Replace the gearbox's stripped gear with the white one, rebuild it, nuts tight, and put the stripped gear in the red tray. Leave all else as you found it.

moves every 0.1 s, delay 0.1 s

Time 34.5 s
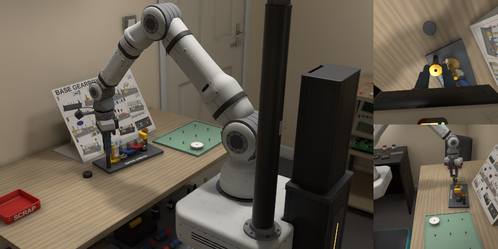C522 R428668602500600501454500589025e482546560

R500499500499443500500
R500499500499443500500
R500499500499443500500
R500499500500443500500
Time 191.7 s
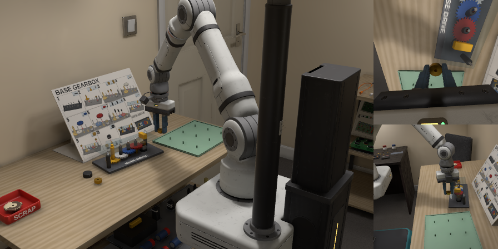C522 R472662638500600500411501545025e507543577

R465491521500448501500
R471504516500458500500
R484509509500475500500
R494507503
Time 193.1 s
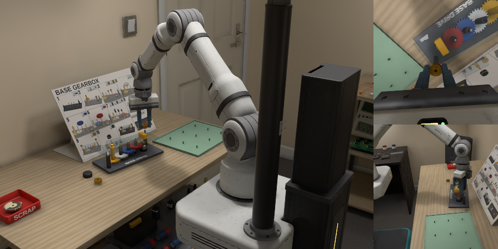C522 R458663649500600500403500475025e498554583

R500505500
R501507499
hold
R500501500
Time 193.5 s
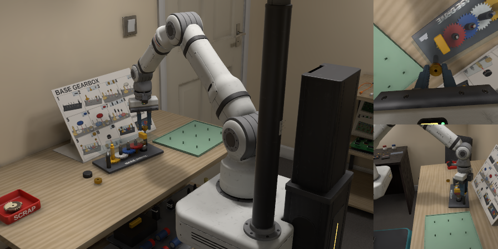C522 R457666650500600500403500475025e498556584

hold
hold
R500503500
R500505500
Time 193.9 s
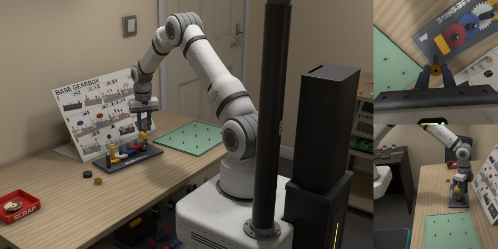C522 R457667650500600500403500475025e498556585

hold
R500503500500503500500
R500503500500517500500
R500503500500534500500
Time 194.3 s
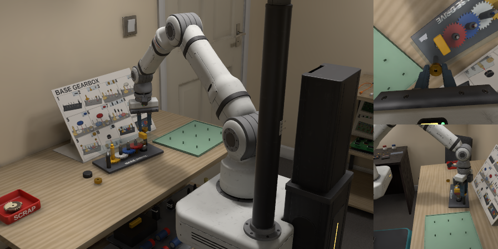C522 R457667650500600500402500479025e498556585

R500503500501548500500
R500503500501556500500
R500503500500559500500
R500502500500560500500
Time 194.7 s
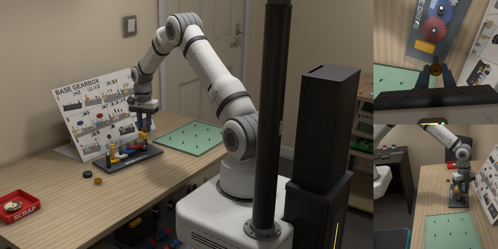C522 R457667650500600500411500546025e498556585

R500502500500560500500
R501502500500559500500
R501502500500559499500
R501502500500559499500
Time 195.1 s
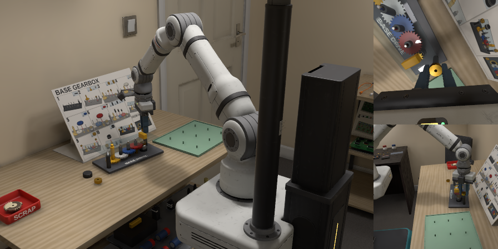C522 R457667650500600500476500597025e498556585

R501502499501560499500
R501502499500560499500
R501502499500559500500
R501502499500559500500
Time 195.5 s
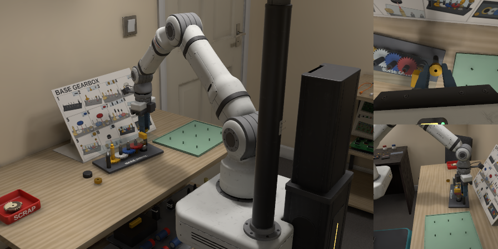C522 R457668650500600500557500582025e498556585

R501502499500560499500
R501501499500560499500
R500501499500559500500
R500501499500559499500
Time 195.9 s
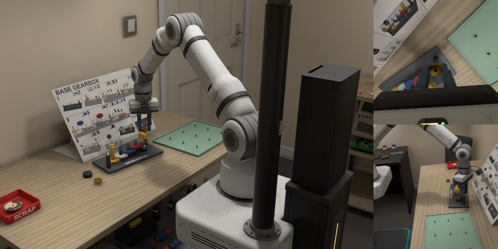C522 R457668650500600500599500512025e498556585

R500501499500559499500
R500501499500559500500
R500501499500559500500
R500501499500559500500
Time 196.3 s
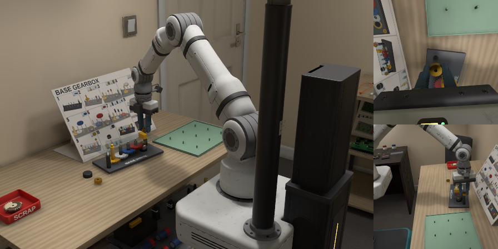C522 R457668650500600500575500433025e498556585

R500501499500559500500
R500501499500559499500
R500500499500559499500
R500500499500558500500
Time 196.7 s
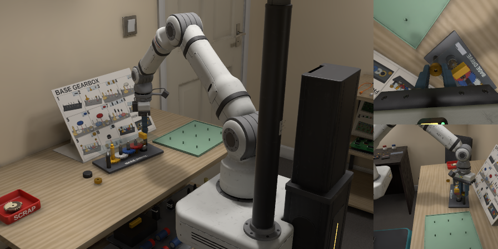C522 R458668650500600500499500400025e498556585

R500500499500553500500
R500500500500545500500
R500500500500527500500
hold
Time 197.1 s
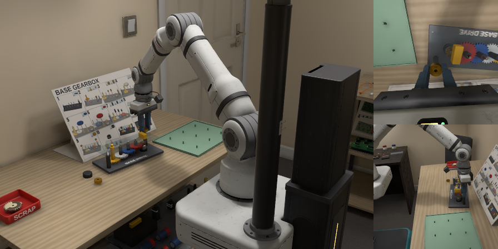C522 R457668650499600500435500424025e498556585

hold
R500500500500500500500
R500500500500500500510
hold
hold
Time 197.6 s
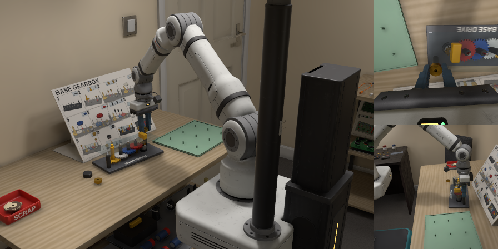C522 R457668650499600500432500426027e498556585

hold
R500500500500497500500
R500500500500482500500
R500500500500464500500
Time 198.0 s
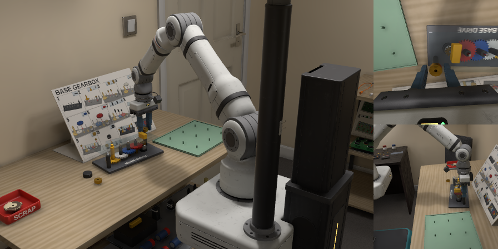C522 R457668650500600500435500424035e498556585

R500500500500450500500
R500500499500443500500
R500499499500440500500
R500499500500439500500
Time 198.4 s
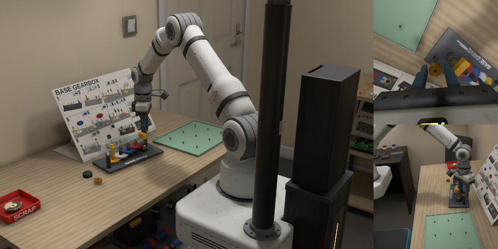C522 R457668650500600500503500400035e498556585

R500500500499439500500
R500500500499439500500
R500500500500439500500
R501499500500439500500
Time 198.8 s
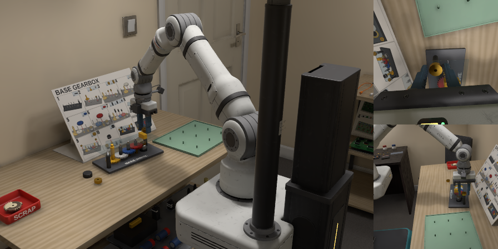C522 R457668650500600500579500438035e498556585

R500500500500439500500
R500500500499439500500
R500500500499439500500
R500499500500439500500
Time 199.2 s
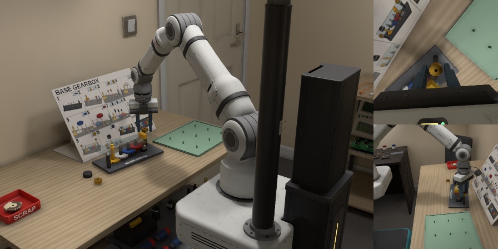C522 R457668650500600500598500521035e498556585

R501500500500439500500
R500500500500439500500
R500500500499439500500
R500499500499439500500
